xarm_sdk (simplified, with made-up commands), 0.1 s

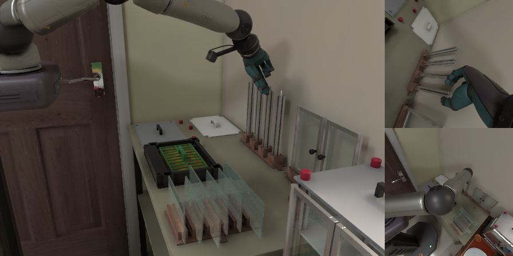R 745 -62 260, 44 -26 -86, 39 92 -8, 34, tips 15 22 125, 24 71 126, 6 71 125, -10 40 66, -22 39 59. Base. Camera 245 -941 506, 27 90 -35, 96 -29 -1
arm.set_servo_cartesian([744.6, -61.9, 259.7, -174.8, 30.2, 159.3])
arm.set_gripper_position(303)
arm.move_thumb(15.2, 22.0, 124.9)
arm.move_index(23.6, 71.3, 125.7)
arm.move_middle(6.1, 71.1, 125.2)
arm.move_ring(-9.6, 39.8, 66.4)
arm.move_little(-21.5, 39.1, 59.2)
base.move(0.0, 0.0, 0.0)

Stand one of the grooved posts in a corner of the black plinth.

arm.set_servo_cartesian([766.9, -71.3, 273.4, -178.4, 34.5, 169.9])
arm.set_gripper_position(304)
arm.move_thumb(15.4, 22.1, 124.9)
arm.move_ring(-9.7, 39.9, 66.5)
arm.move_little(-21.4, 39.1, 59.3)
